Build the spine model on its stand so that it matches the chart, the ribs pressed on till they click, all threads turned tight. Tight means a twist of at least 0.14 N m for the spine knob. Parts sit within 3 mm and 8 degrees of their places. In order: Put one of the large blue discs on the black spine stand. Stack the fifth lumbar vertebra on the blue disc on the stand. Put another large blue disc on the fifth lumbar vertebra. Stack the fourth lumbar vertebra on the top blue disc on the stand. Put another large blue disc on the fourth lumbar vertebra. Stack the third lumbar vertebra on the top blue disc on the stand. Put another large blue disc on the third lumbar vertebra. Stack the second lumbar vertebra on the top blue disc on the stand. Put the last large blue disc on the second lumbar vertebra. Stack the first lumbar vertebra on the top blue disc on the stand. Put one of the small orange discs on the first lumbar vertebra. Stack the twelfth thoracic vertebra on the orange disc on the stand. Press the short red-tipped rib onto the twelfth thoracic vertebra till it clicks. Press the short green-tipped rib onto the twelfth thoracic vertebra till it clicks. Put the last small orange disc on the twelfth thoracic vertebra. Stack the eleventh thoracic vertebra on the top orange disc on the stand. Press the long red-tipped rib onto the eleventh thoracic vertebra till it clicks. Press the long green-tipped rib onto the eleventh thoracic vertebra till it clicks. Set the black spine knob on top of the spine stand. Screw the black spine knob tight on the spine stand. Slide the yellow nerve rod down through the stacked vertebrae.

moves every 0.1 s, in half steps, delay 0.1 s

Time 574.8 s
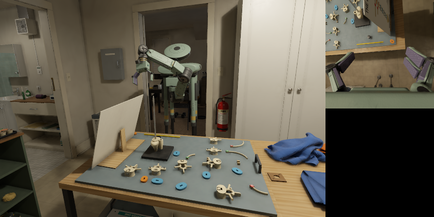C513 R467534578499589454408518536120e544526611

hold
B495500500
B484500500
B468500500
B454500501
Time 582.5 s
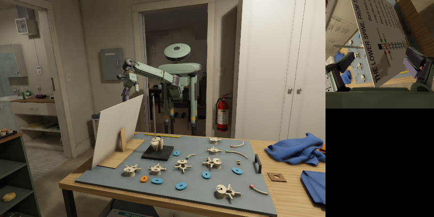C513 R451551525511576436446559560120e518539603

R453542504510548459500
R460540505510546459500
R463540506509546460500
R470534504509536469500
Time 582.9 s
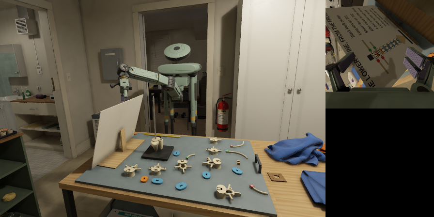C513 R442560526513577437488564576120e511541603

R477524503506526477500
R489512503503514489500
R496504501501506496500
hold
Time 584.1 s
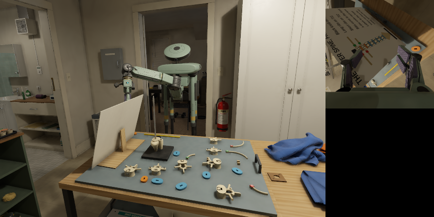C513 R447560545504583445473554579082e527540602

R575478578517460534482
R597472567517456534500
R614468553518454533490
R631464533518454527500
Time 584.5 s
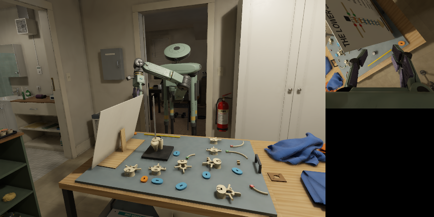C513 R465555559497588454439535571061e547540602

R631464516517458520500
R609472502513466513500
R576480495507476507500e551482531
R540490495e528478526
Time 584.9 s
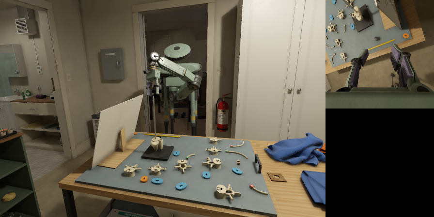C513 R487549560497592460421522557060e563539608

hold
R503500500501498499500
hold
R500500500
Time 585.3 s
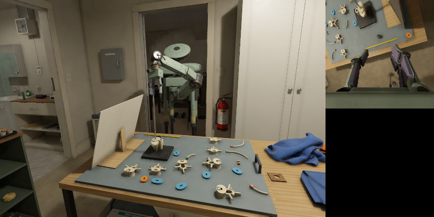C513 R489548560498592461419522555060e564538609

hold
B503502500
B510507500
B518512500
B526517499
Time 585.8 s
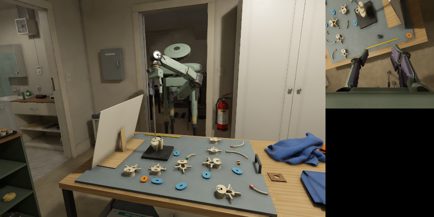C513 R490548559498592461419522555060e565538608

B533522499
B540526499
B545529500
B551533500
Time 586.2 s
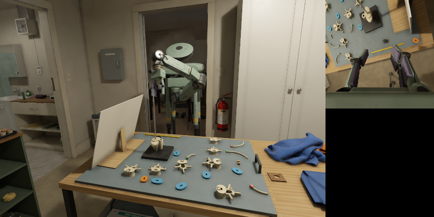C513 R494548544498592461419522555060e569538593

B555535499
B558538499
B561539499
B562540499
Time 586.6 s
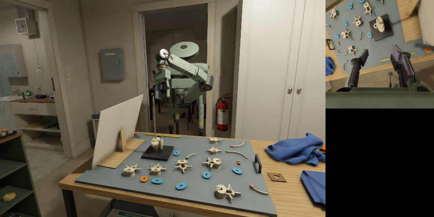C513 R501548519498592461419522555060e576538568

B561540499
B560540499
B561539499
B558537499
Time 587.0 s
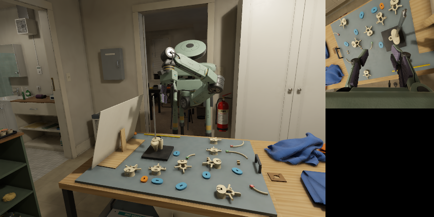C513 R511548487498592461420522555060e587538532

B554535499
B548532499
B543528499
B538524500
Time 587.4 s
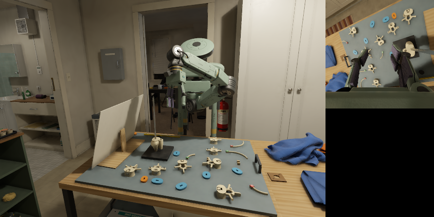C513 R518548462498592461420522556060e593538508

B531520500
B523515500
B516510499
B509505500
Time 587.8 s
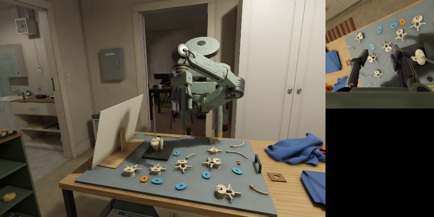C513 R522548448498592461420522556060e597538496

hold
hold
hold
hold
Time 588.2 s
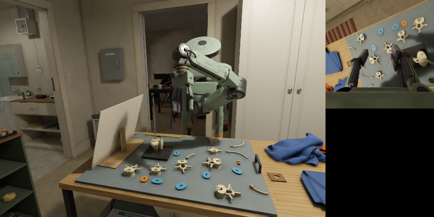C513 R522548446498592461420522556060e597538495

hold
hold
R499502499
R492518491501496501500
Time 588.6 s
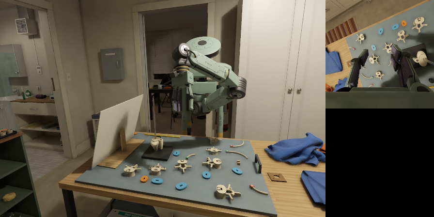C513 R522548446498592461420522556060e597538495

R480538483503492506500
R466564472506488509500
R456584462506484511500
R451596456506482511500
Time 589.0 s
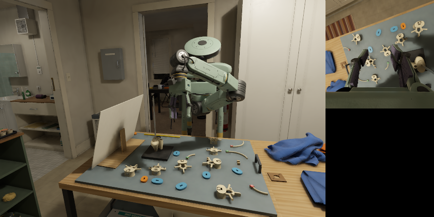C513 R516560441496593464415516549060e594543491

R449600457507480513500
R448600456507480513500
R448598456507480513500e463556469
R448600456508480511500e461558472
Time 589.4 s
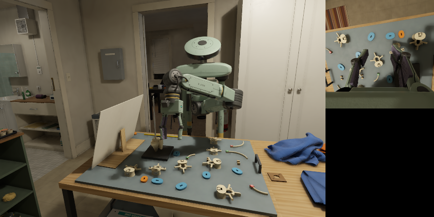C513 R505581432494595468407506537060e587553485

R448602456508480511500e458558474
R451598456506480511500e459554479
R452592457506482511500e459552481
R461574466506486509500
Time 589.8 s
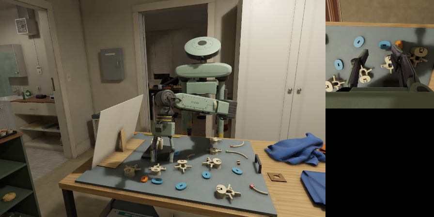C513 R495601423491596473403498524060e578564480

R470554476503490506500
R486526489500494503500
hold
hold
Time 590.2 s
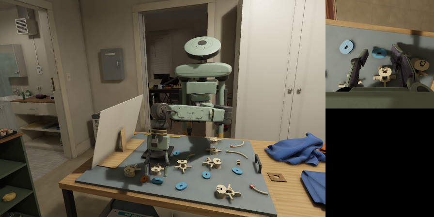C513 R491608420490596474402495519060e574568479

hold
R499518499500504500500
R500534500500506503500
R501540501501506501500
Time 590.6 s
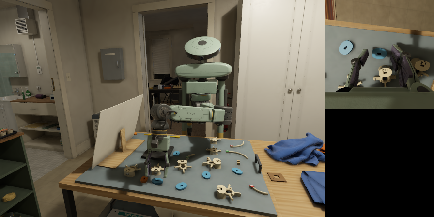C513 R491611420489596474402494521060e575570479

R501532501500504500500
R499518501
hold
R500500500
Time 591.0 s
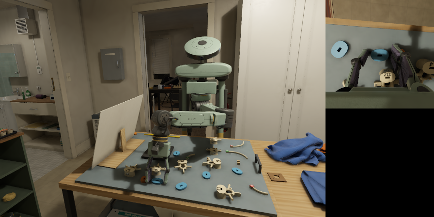C513 R491616420488596474403494523060e576572478

R500500500500500500478
hold
hold
hold
hold
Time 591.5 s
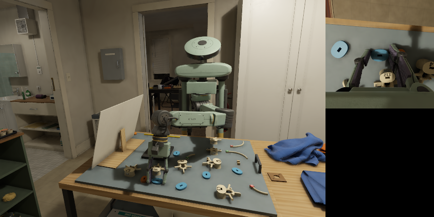C513 R491616420488596474403494523047e576572478

hold
hold
hold
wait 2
R500478500500492500500
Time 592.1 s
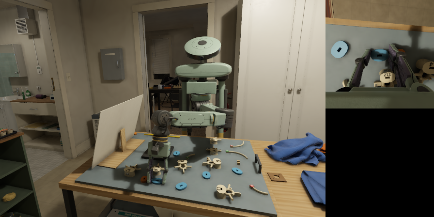C513 R491616420488596474403494523046e576572478

R500456500501484501500
R501452501503466500500
R501464501506450500500
R500480500504442499500
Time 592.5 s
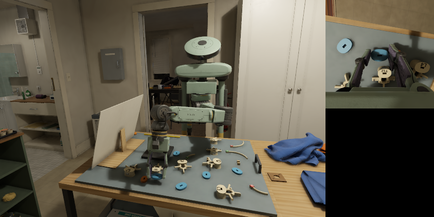C513 R491608420492596474400494506046e572567479

R501492499503440497500
R500502500501440499500
R500508500499438499500
R501518501497438497500
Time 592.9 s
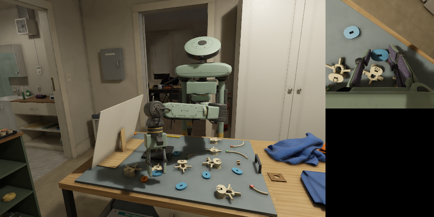C513 R491607420502597475405495469046e567565479

R501528501497444497500
R500538500497460500500
R500542500497476500500
R501528499
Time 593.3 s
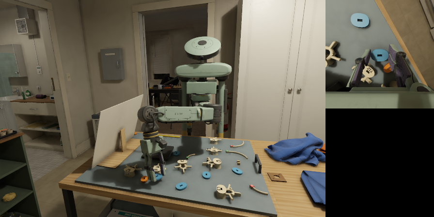C513 R491613420513596477425494434046e561567479

R500510500
hold
hold
R500500500500500500513
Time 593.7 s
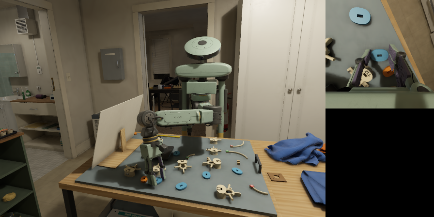C513 R491616420514596476427494432046e561568479

hold
hold
hold
hold
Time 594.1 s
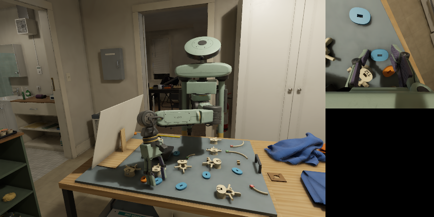C513 R491616420514596476427494432059e561568479

hold
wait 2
R500484500507500507500
R500470500515502516500
R501466501527502527500
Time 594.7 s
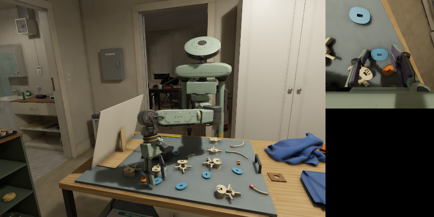C513 R491614420511597479427494432059e561568479

R501474501535504535500
R500482500541504544500
R497488500542504545500
R499490501542504545500
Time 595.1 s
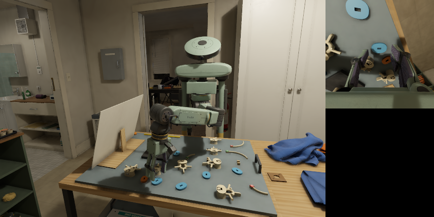C513 R491608421481598509427492432059e564571478

R499494501539504543500
R499496501532502535500
R497498500521502524500
R500498500511502511500
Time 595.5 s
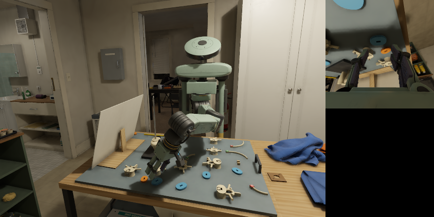C513 R491607421458585531428489432059e561576478

R500500500504500504500
hold
hold
hold
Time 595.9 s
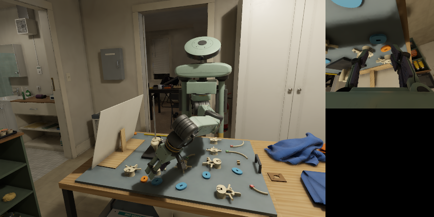C513 R491607421457584532428489432059e561576478

hold
R500518500
R503534500500502497500
R503544500
R500536500
R500520500
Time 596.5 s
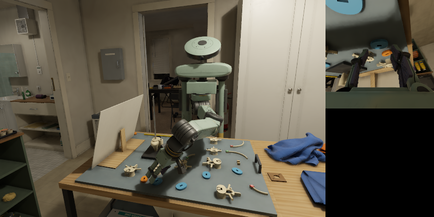C513 R491613421458585533427490432059e561579478

hold
hold
R500500500500500500479
hold
hold
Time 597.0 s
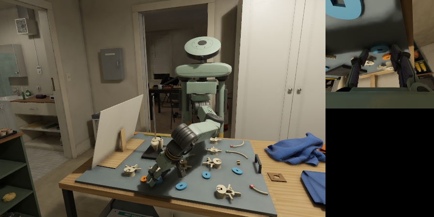C513 R491615421458585533427490432059e561580478

hold
hold
hold
hold
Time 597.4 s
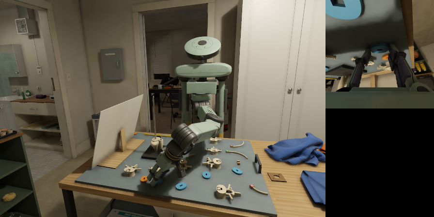C513 R491615421458585533427490432046e561580478

hold
R500500500500500500490
hold
hold
